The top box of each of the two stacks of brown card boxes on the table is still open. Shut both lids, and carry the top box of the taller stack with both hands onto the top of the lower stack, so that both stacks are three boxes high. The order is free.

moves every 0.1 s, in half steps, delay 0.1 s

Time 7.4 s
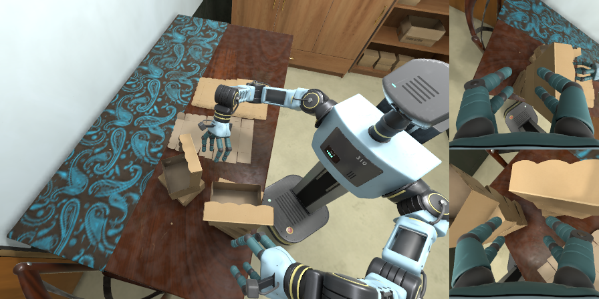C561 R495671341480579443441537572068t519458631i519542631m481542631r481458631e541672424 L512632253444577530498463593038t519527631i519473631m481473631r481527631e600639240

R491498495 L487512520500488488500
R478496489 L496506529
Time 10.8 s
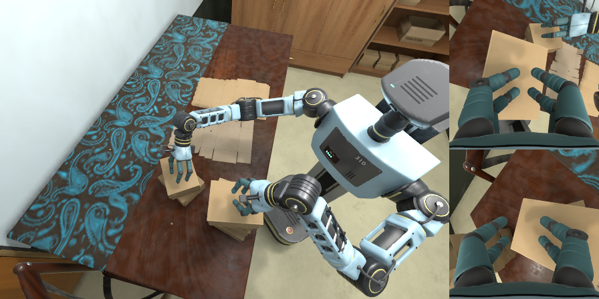C561 R461687326486579440449546573042t519470631i519527630m481527630r481472630e530670396 L520653294446582518493474596007t519515628i519491626m481490626r481509626e597654244

R534438456480518461500t500499501i500504501m500504501r500497501 L612518503457510507500e535474454
R533446454480518461500 L608536504455512507500e543462451
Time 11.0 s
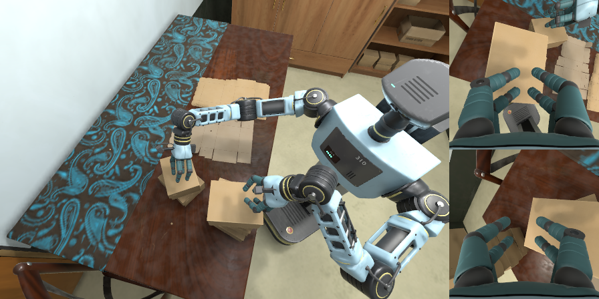C561 R464680321493576436461557572036t519473630i519525630m481525630r481475630e529669393 L532653294444583508497488599028t519523631i519478630m481478631r481522630e599652240

R537452454480518461500t500497501e497494464 L602550505454512505500e540464457
R539456453480518463500 L592562506456512505500e530476471
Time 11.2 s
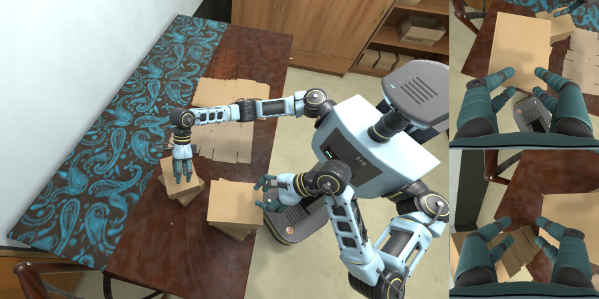C561 R466676317498573431472565570042t519470631i519529631m481529631r481471631e529668390 L540656294442581499500501600031t519524631i519476631m481476631r481524631e603649236

R540464455482516464500 L574568507460510504500
R535474462485514470500r500499500 L550564507466510503500
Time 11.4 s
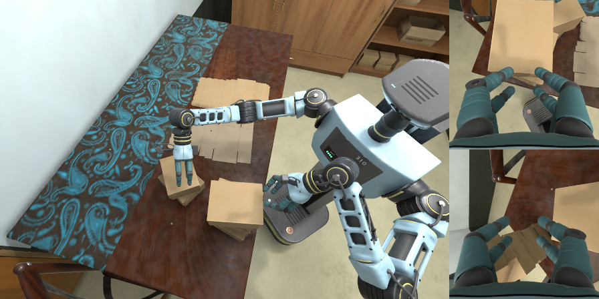C561 R469674315501570429480570568043t519470631i519529631m481529631r481471631e529669388 L545660294441580493502511599031t519524631i519476631m481476631r481524631e605648234

R526484472488510477500 L527550506474506502500
L513530504
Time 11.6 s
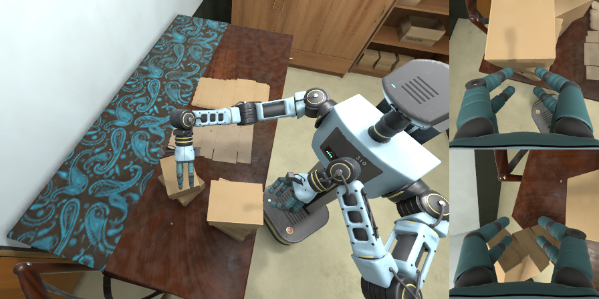C561 R472671311504566425490575566044t519470631i519530631m481530631r481470631e529669387 L549667295439578486505522597032t519524631i519476631m481476631r481524631e605648234

hold
hold
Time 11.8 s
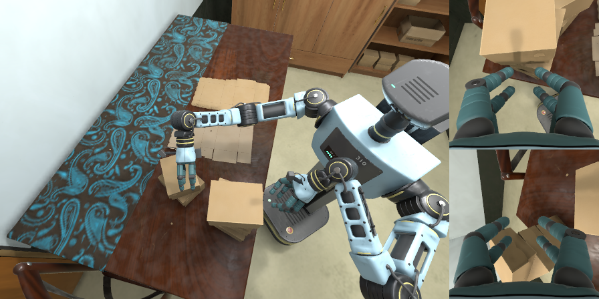C561 R473671310505565424493576565044t519470631i519530631m481530631r481470631e529670387 L549668295439578484505524597032t519524631i519476631m481476631r481524631e604648235

hold
L504500499
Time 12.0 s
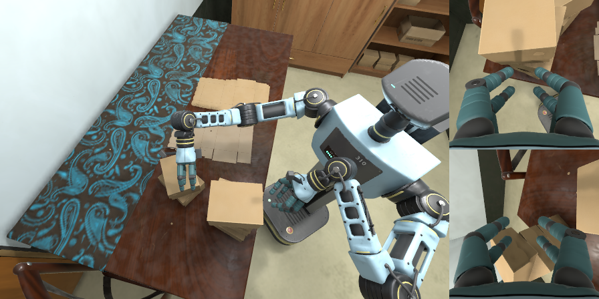C561 R473671310505565424493576564044t519470631i519530631m481530631r481470631e529670387 L549668295439578484505525597032t519524631i519476631m481476631r481524631e604648235

R504498499
R511496492497502496500 L502504500498502500500
R518496485494506489500 L500510500496502501500
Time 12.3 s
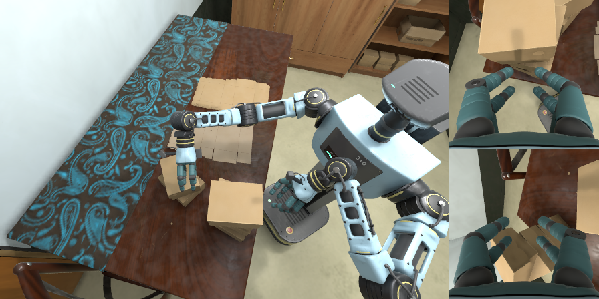C561 R473671310505565424493576564044t519470631i519530631m481530631r481470631e529670387 L549669295439578484506525597032t519524631i519476631m481476631r481524631e604648235

R531498475491508481500 L496516503494502501500
R540504470488510476500 L495518505494502501500
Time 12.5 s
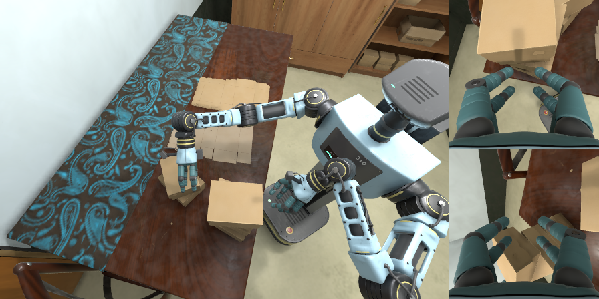C561 R475671308506563422498578563044t519470631i519530631m481530631r481470631e529671387 L549670295439577483506526596032t519524631i519476631m481476631r481524631e604649235

R544510471488510477500 L495516505494502501500
R541514477491510481500 L492514503
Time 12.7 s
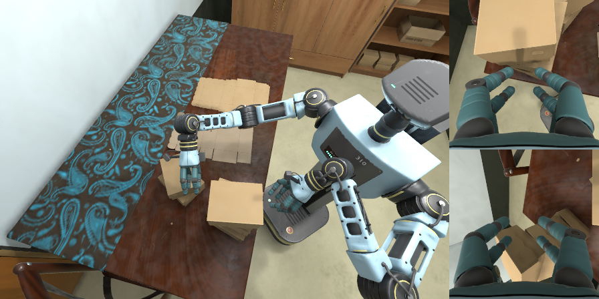C561 R478671305508559420506580560044t519470631i519530631m481530631r481470631e531674387 L548671295439577482507528596032t519524631i519476631m481476631r481524631e604649235

R538514486494506487500 L486510504
R535510493 L480508503
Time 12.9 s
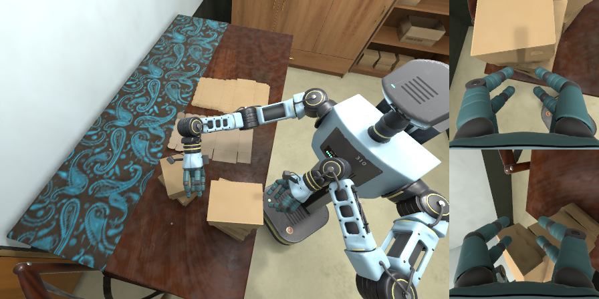C561 R481673304508557419511581558044t519470631i519530631m481530631r481470631e532677388 L547672296439577481507529596032t519524631i519476631m481476631r481524631e603649236

R532506495 L478504501
R528504498 L480502501
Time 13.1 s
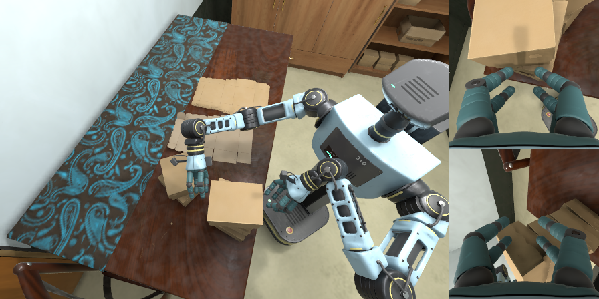C561 R484674303509557418512581558044t519470631i519530631m481530631r481470631e533679389 L545673296439577481507529596032t519524631i519476631m481476631r481524631e602650236

R522500499 L484500500
R518500499 L490500500
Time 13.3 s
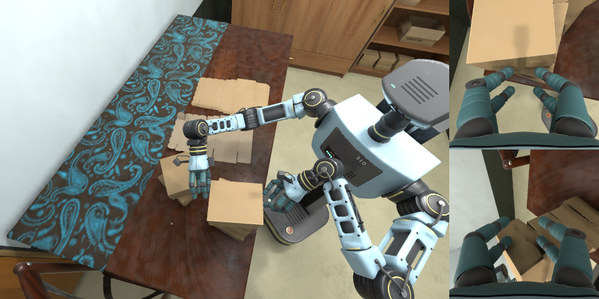C561 R486674303509557418512581557044t519470631i519530631m481530631r481470631e533680390 L543673296439577481507529596032t519524631i519476631m481476631r481524631e602650237

R512496500 L494498501
R510494498 L496496501
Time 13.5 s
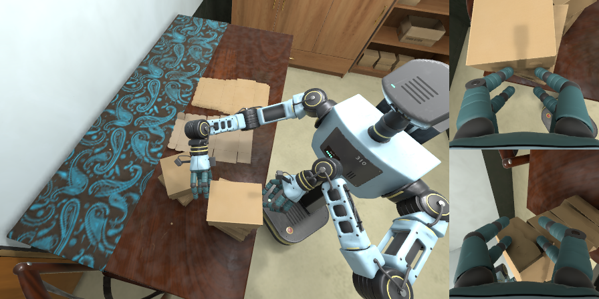C561 R486674303509557418512581557044t519470631i519530631m481530631r481470631e533680390 L543673296439577481507529595031t518523631i519476631m481476631r481524631e602650237

R508486499 L496486501
R508476497 L498478500
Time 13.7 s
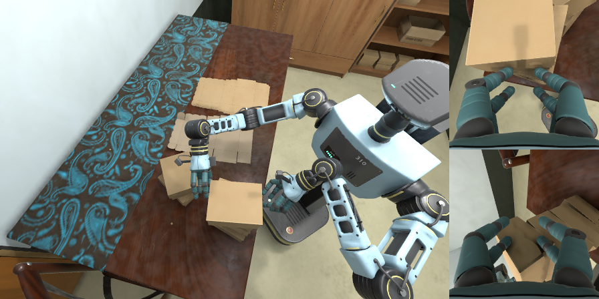C561 R486673303509557418512581557044t519470631i519530631m481530631r481470631e533680390 L543672296439577482507529595031t518523631i519475631m481476631r481524631e602650237

R510466497 L498468500t501502500
R510464497r500499500 L498466498
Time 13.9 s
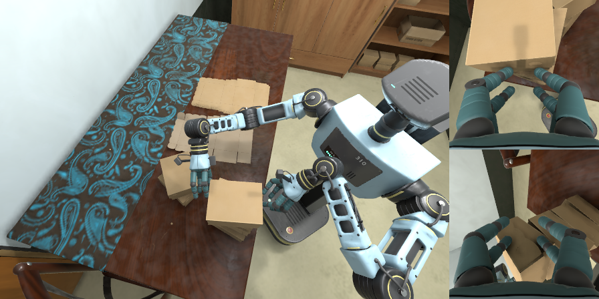C561 R486671303509557418512581557044t519470631i519530631m481530631r481471631e533679390 L543670296439577482507529596031t518523631i519475631m481476631r481524631e602649237

R510472498 L498474498t501502501i500501501
Lt501502501
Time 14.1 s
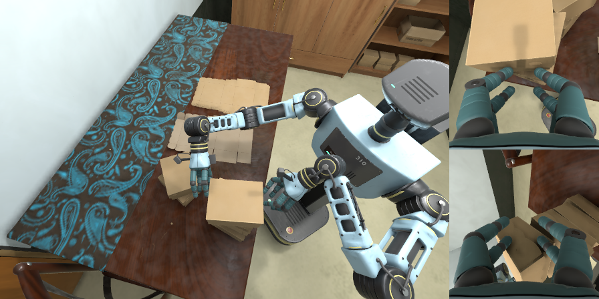C561 R486668303509557418511581557044t519470631i519530631m481530631r481471631e532678389 L543668296439577481507529595031t518523630i519476631m481476631r481524631e601647238

R508492497
Lt502502501
